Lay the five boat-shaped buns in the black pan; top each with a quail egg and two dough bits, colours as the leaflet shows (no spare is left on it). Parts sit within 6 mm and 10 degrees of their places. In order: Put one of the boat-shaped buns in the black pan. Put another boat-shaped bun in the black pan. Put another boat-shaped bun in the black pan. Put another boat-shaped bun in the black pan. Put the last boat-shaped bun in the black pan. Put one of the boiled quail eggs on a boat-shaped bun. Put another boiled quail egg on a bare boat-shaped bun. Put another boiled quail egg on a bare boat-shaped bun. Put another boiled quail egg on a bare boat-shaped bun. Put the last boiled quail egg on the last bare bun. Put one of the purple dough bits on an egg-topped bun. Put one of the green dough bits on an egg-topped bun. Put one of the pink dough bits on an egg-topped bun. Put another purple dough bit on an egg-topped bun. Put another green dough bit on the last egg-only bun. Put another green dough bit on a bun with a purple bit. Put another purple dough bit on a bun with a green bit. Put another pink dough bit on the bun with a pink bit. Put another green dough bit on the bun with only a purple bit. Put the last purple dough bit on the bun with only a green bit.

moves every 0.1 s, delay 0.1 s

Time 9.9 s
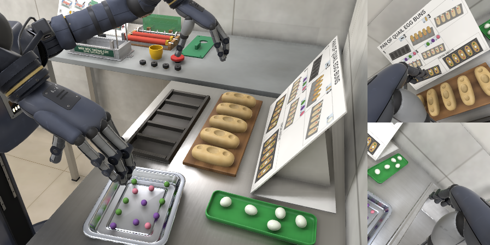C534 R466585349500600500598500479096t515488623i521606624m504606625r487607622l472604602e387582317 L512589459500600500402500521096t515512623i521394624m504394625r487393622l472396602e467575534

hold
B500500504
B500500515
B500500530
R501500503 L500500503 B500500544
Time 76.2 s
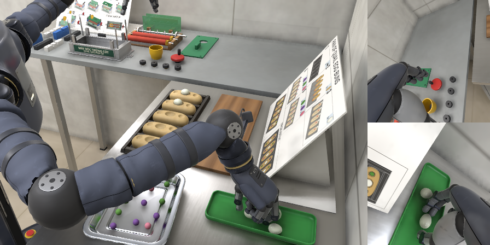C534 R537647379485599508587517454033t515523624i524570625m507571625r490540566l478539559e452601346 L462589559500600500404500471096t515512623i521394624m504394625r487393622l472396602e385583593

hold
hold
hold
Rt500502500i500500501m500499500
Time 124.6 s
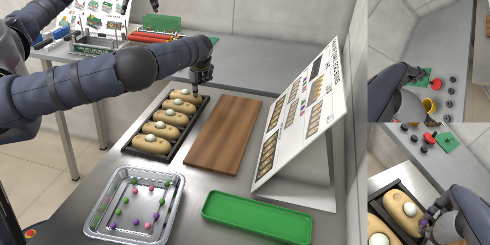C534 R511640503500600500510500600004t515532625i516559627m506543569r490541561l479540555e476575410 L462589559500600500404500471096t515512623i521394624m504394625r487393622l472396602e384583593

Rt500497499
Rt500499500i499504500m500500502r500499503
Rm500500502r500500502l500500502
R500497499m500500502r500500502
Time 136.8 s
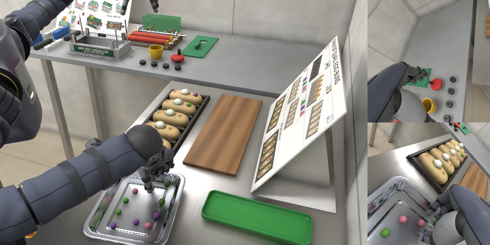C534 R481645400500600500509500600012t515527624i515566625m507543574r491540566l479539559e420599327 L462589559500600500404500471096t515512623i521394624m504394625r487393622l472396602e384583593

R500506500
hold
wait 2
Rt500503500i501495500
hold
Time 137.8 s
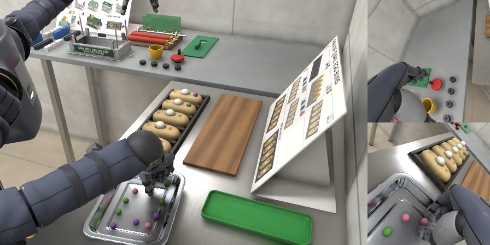C534 R481647400500600500510500600007t515530624i516561625m507544574r491540566l479539559e420600327 L462589559500600500404500471096t515512623i521394624m504394625r487393622l472396602e384583593

Rt500503500i500495500
Rt500499500i500499499
Rt501503499i501496498m500500499r500500499l500500499
Rm500500497r500500497l500500498
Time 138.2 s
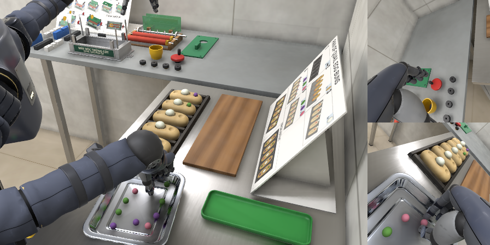C534 R481647400500600500510500600004t515532624i516557626m507544574r491540566l479539559e420600327 L462589559500600500404500471096t515512623i521394624m504394625r487393622l472396602e384583593

R500495500t501505499l500500497
R500485500t500505499m500500497r500500497
R501473505m500500497l500501498
R503465512t500504499r499501498
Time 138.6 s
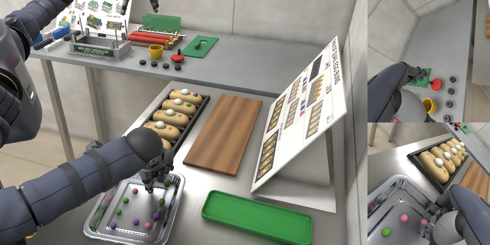C534 R481645400500600500510500600003t515533624i516556625m507544571r491540563l479539557e420599327 L462589559500600500404500471096t515512623i521394624m504394625r487393622l472396602e384583593

R505467524i500496499
R508476537
R511486545
R512495549
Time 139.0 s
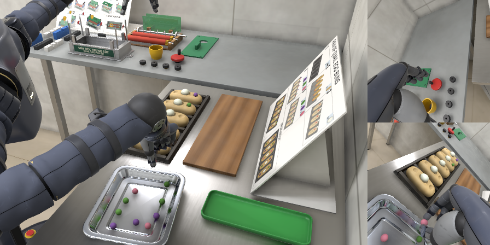C534 R484631410500600500510500600002t515533624i516556625m507544569r490541561l479540555e429592331 L462589559500600500404500471096t515512623i521394624m504394625r487393622l472396602e384583593

R512500550500500500500e537472527
R512501549
R512500549
R512500550
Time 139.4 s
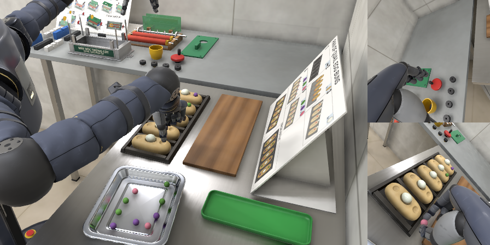C534 R489630431499600499509501600002t515533624i516556625m507544569r490541561l478540555e446580342 L462589559500600500404500471096t515512623i521394624m504394625r487393622l472396602e384583593

R512500549
R512500549e528484541
R512501548e525486542
R511502545e521491539
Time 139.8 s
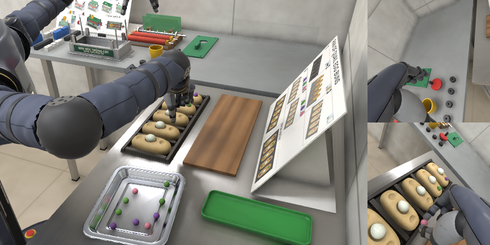C534 R495630453499600499509501600002t515533624i516556625m507544569r490541561l478540555e460573359 L462589559500600500404500471096t515512623i521394624m504394625r487393622l472396602e384583593

R509505537e516495533
R507508525e512500525
R504508513
R501504505
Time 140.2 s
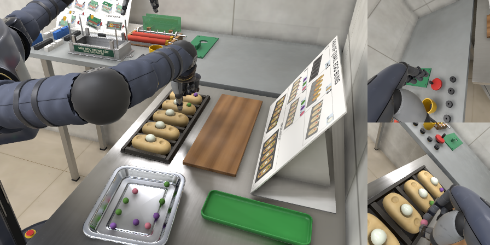C534 R499632469499600499509501600002t515533624i516556625m507544569r490541561l478540555e468571374 L462589559500600500404500471096t515512623i521394624m504394625r487393622l472396602e384583593

hold
hold
hold
R500508500
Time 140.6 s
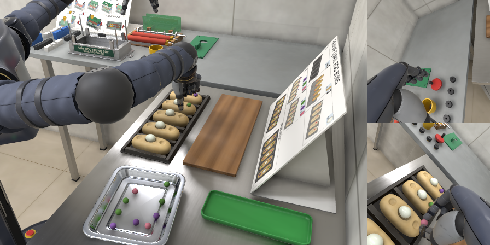C534 R499633471500600500509500600002t515533624i516556625m507544569r490541561l478540555e469571375 L462589559500600500404500471096t515512623i521394624m504394625r487393622l472396602e384583593

R500515501
R500516501
R500513500
R499507500
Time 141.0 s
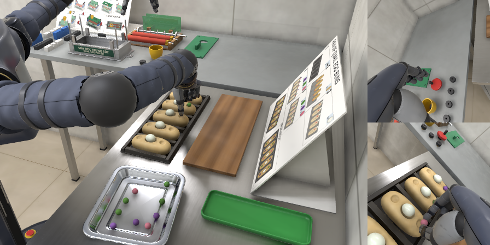C534 R500639471500600500509500600002t515533624i516556625m507544569r490541561l478540555e470573376 L462589559500600500404500471096t515512623i521394624m504394625r487393622l472396602e384583593

R499502500
hold
hold
Rt500502500i500499500
Rt499500500i500499500
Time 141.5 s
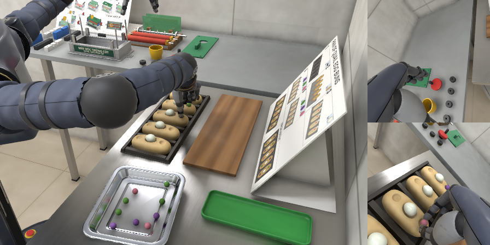C534 R499640471500600500509500600002t515533624i516556625m507544569r490541561l478540555e470574376 L462589559500600500404500471096t515512623i521394624m504394625r487393622l472396602e384583593

Rt500498500i500501500
Rt500497500i500503500
Rt500496500i499504500
hold
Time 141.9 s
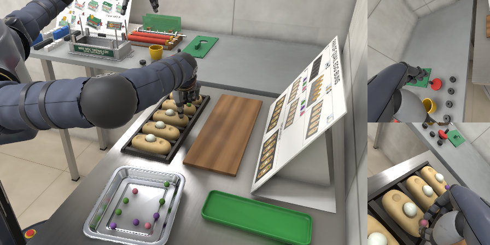C534 R499640471500600500509500600006t515530624i516558625m507544569r490541561l478540555e470574376 L462589559500600500404500471096t515512623i521394624m504394625r487393622l472396602e384583593

Rt500499500i499505500m500500502r500500502l500500502
Ri499505500r500499503
hold
Ri500502500m499500502r500500502l500500501
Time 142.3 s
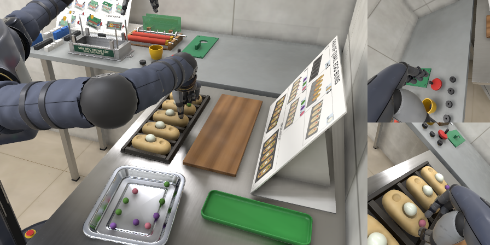C534 R499640471500600500509500600010t515529624i515564625m507544570r490540563l478540557e470574376 L462589559500600500404500471096t515512623i521394624m504394625r487393622l472396602e384583593

R500495498i500501500m499500502r500500502l500500501
R500485496m500500502
R498478486m500500502e491492486
R495479470m500500502l501499501e485495472
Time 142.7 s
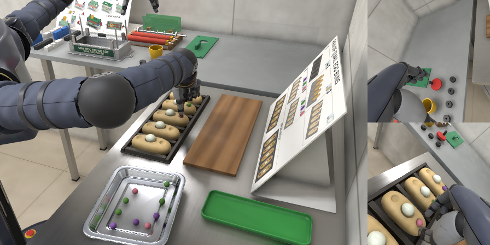C534 R499636470500600500509500600011t515529624i515565625m506544572r490540565l478540558e469573375 L462589559500600500404500471096t515512623i521394624m504394625r487393622l472396602e384583593

R494485457e480502461
R493493450t500499500e476507457
R493498447e473511457
R493500447500500500500e471516459
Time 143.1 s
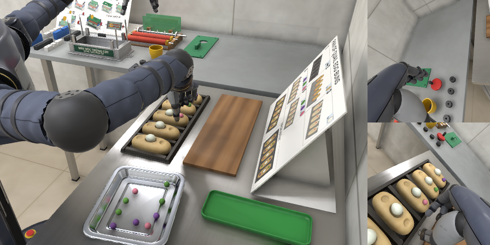C534 R496630450500600500510500600011t515528624i515565625m506544574r490540566l479539559e460573359 L462589559500600500404500471096t515512623i521394624m504394625r487393622l472396602e384583593

R493500448e469517462
R493500448e468518466
R493500447e467520469
R493500447e466522472
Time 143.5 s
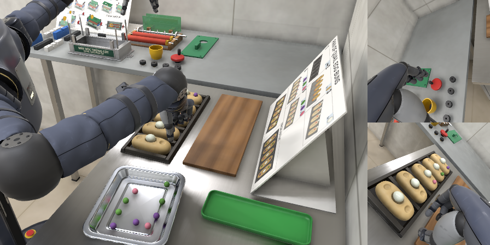C534 R493630428501600501510499600012t515528624i515565625m506544574r490540566l479539559e446581342 L462589559500600500404500471096t515512623i521394624m504394625r487393622l472396602e384583593

R493500447e466521476
R493500447
R493500447
R494500446
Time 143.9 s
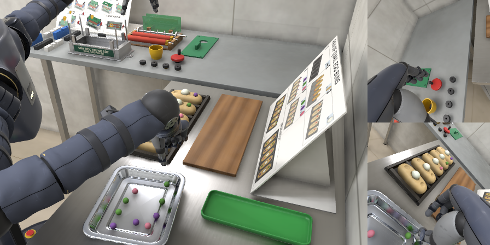C534 R489630404501600501510499600012t515528624i515565625m506544574r490540566l479539559e431591331 L462589559500600500404500471096t515512623i521394624m504394625r487393622l472396602e384583593

R494503448
R494507452
R496512463
R498517478
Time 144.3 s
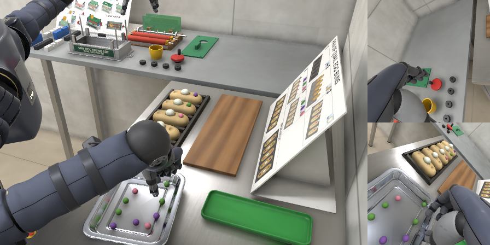C534 R486632383501600501510499600012t515528624i515565625m506544574r490540566l479539559e418600327 L462589559500600500404500471096t515512623i521394624m504394625r487393622l472396602e384583593

R499515490
R500508497
hold
hold
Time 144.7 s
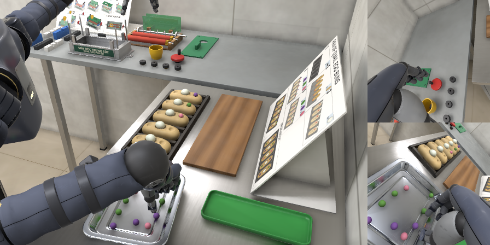C534 R485637379500600500510500600012t515528624i515565625m506544574r490540566l479539559e414602326 L462589559500600500404500471096t515512623i521394624m504394625r487393622l472396602e384583593

hold
R501510500
R501521500
R500524500
R500519500e498504500
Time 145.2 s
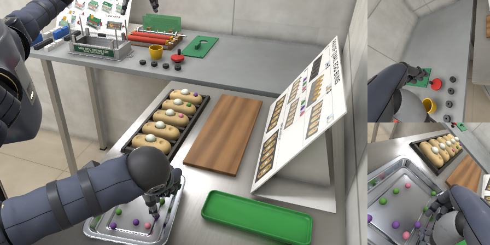C534 R486642379500600500510500600012t515528624i515565625m506544574r490540566l479539559e414602326 L462589559500600500404500471096t515512623i521394624m504394625r487393622l472396602e384583593

R500510500e499503500
R500502500500500500500e499503500
Re500501500
R500500500
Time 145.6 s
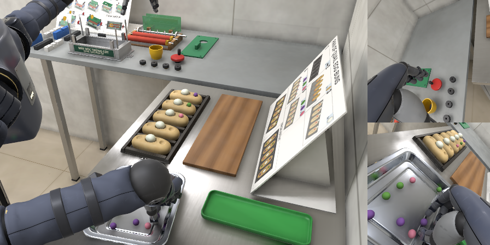C534 R486647379500600500509500600012t515528624i515565625m506544574r490540566l479539559e414603326 L462589559500600500404500471096t515512623i521394624m504394625r487393622l472396602e384583593

hold
Rt500504500i500496500
Ri500495500
Rt500504500
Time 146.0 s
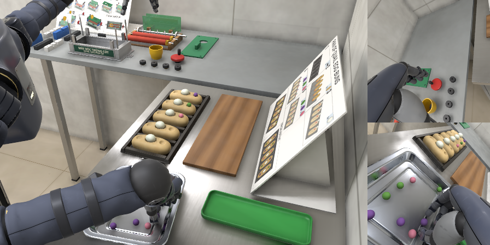C534 R486647379500600500509500600011t515528624i515565625m506544574r490540566l479539559e414603326 L462589559500600500404500471096t515512623i521394624m504394625r487393622l472396602e384583593

Rt500504500i500495500
Ri500495500
Rt500504500i501495500
Rt500501500i500498499
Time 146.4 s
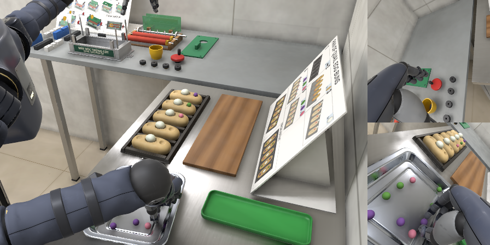C534 R486647379500600500509500600003t515533624i516559626m506544574r490540566l479539559e414603326 L462589559500600500404500471096t515512623i521394624m504394625r487393622l472396602e384583593

Rt501504499i501496498m500500498r500500499l500500499
R500498500m500500497r500500497l500500498
R500490500t501505499i501495499l500500497
R500479502t500505499m500500497r500500497
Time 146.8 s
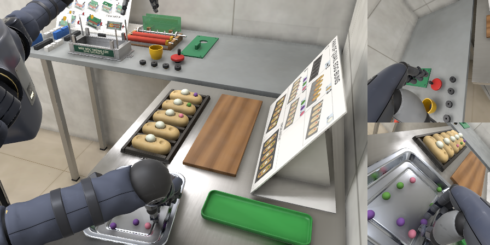C534 R486647379500600500510500600002t515534624i516558625m506544573r490540565l479539558e414603326 L462589559500600500404500471096t515512623i521394624m504394625r487393622l472396602e384583593

R500469510m500500497r500501498
R501464519l500501499
R503472533
R504483544
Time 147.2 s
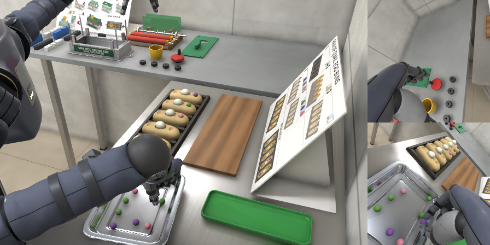C534 R486635383500600500510500600001t515534624i516557626m506544569r490540562l478540556e417601327 L462589559500600500404500471096t515512623i521394624m504394625r487393622l472396602e384583593

R504492550
R504498552
R504500552
R504500551e531478518
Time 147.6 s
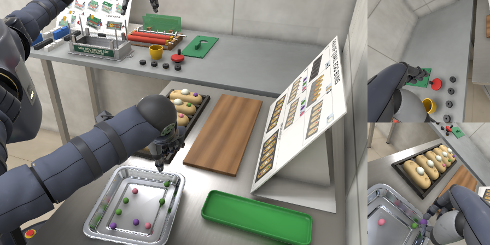C534 R488630404500600499509501600001t515534624i516557626m506544569r490541562l478540555e429593331 L462589559500600500404500471096t515512623i521394624m504394625r487393622l472396602e384583593

R504501551e531475521
R504500551
R504500552
R504501551501500500500
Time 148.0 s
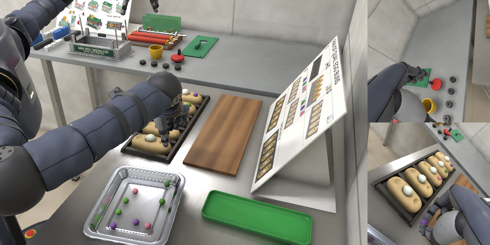C534 R490630426500600499509501600001t515534624i516557626m506544569r490541562l478540555e443582340 L462589559500600500404500471096t515512623i521394624m504394625r487393622l472396602e384582593

R504502548e528482532
R504503544e525483533
R503505533
R502508521
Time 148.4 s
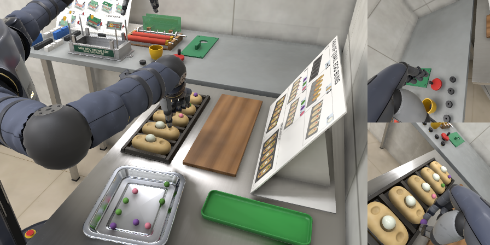C534 R492631448499600500509501600001t515534624i516557626m506544569r490541562l478540555e456575354 L462589559500600500404500471096t515512623i521394624m504394625r487393622l472396602e384583593

R501506509
R501502502
hold
hold
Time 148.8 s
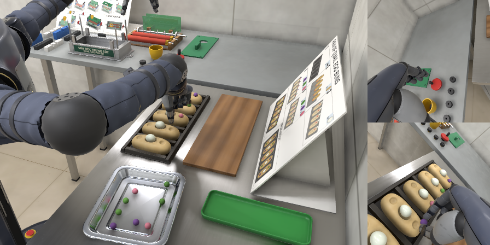C534 R493633454500600500509500600001t515534624i516557626m506544569r490541562l478540555e460574358 L462589559500600500404500471096t515512623i521394624m504394625r487393622l472396602e384583593

R500508501
R500515502
R500516501
R500513501
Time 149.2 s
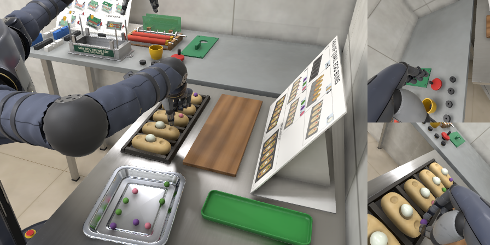C534 R493636454500600500509500600001t515534624i516557626m506544569r490541562l478540555e461575359 L462589559500600500404500471096t515512623i521394624m504394625r487393622l472396602e384583593

hold
R500502500
R500500500
hold
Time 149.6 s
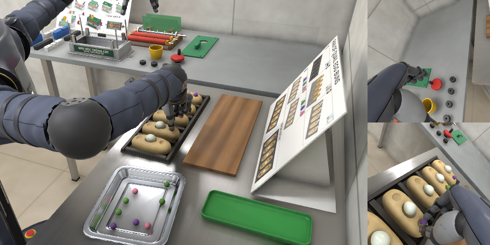C534 R493640454500600500509500600001t515534624i516557626m506544569r490541562l478540555e461577359 L462589559500600500404500471096t515512623i521394624m504394625r487393622l472396602e384583593

Rt501504499i500497499r500500499
Rt500501500i500499500
Rt500499500i500501500r500500501
Rt500498500i500502500r500500501
Rt500496500i500503500
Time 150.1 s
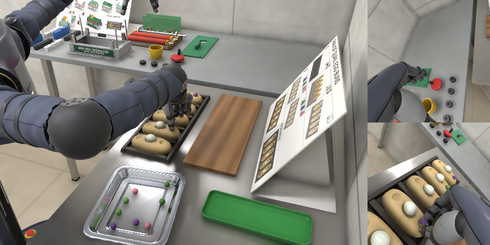C534 R493640454500600500509500600002t515534625i516558626m506544569r490541561l478540555e461577359 L462589559500600500404500471096t515512623i521394624m504394625r487393622l472396602e384583593

Rt500496500i500505500
Rt500495500i499507500m500500502r500500502l500500501
Rt500497500i499505500l500500502
Rt500499500m500500502r500500502
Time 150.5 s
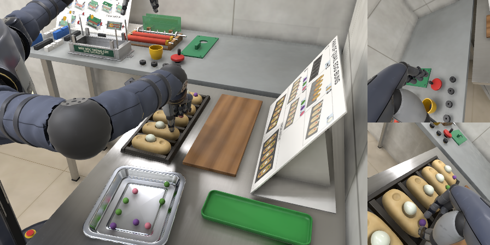C534 R493640454500600500509500600009t515529625i516562626m506544569r490541562l478541556e461577359 L462589559500600500404500471096t515512623i521394624m504394625r487393622l472396602e384583593

Rm500500502r500500502l500500502
R500498500m500500502r500500502
R500490498m500500502
R499481494m500500502l501499501e494493495
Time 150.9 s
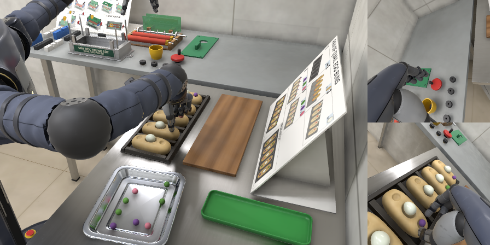C534 R493639454500600500509500600012t515528625i515565626m506544572r490541565l478540558e461576359 L462589559500600500404500471096t515512623i521394624m504394625r487393622l472396602e384583593

R498479480e486495484
R498481466
R497488456l500499501
R497495451
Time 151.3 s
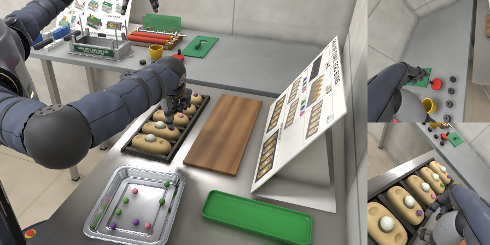C534 R492631444500600500509500600011t515528625i515565626m506544574r490541566l479540559e455576352 L462589559500600500404500471096t515512623i521394624m504394625r487393622l472396602e384583593

R498499449
R498500449499500500500
R497500449
R497500450
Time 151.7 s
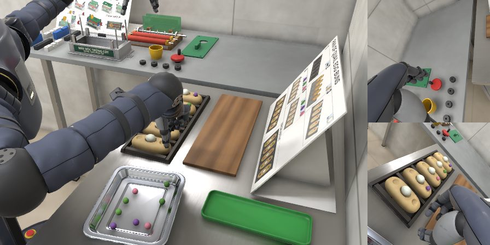C534 R491630421500600500510500600011t515528625i515565626m506544574r490541566l478539560e442584338 L462589559500600500404500471096t515512623i521394624m504394625r487393622l472396602e384583593

R497500449
R497502450
R498506453
R498511459
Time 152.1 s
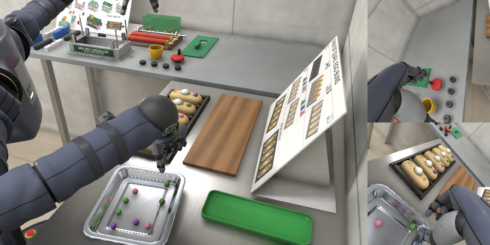C534 R489631399500600500510499600011t515528625i515565626m506544574r490541566l478539560e428593330 L462589559500600500404500471096t515512623i521394624m504394625r487393622l472396602e384583593

R499515473
R500517487
R500511495
hold
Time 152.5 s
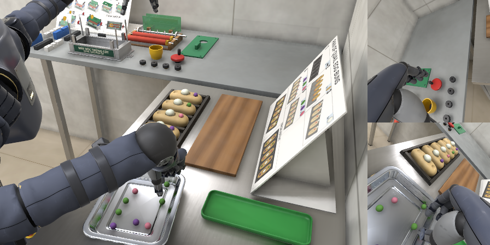C534 R488637389500600500509500600011t515528625i515565626m506544574r490541566l478539560e421598328 L462589559500600500404500471096t515512623i521394624m504394625r487393622l472396602e384583593

hold
hold
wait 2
R501500501
hold
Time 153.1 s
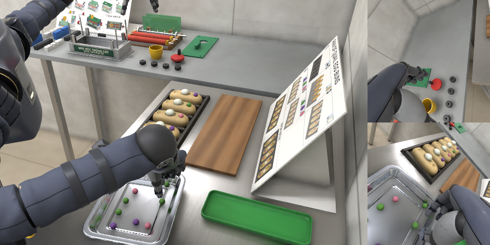C534 R488637389500600500509500600011t515528625i515565626m506544574r490541566l478539560e421598328 L462589559500600500404500471096t515512623i521394624m504394625r487393622l472396602e384583593

hold
hold
R500511500
R500522500
R499524500
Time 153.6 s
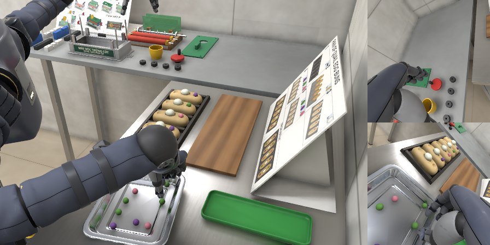C534 R488639389500600500509500600011t515528625i515565626m506544574r490541566l478539560e421598328 L462589559500600500404500471096t515512623i521394624m504394625r487393622l472396602e384583593

R500519499
R500511499
hold
hold
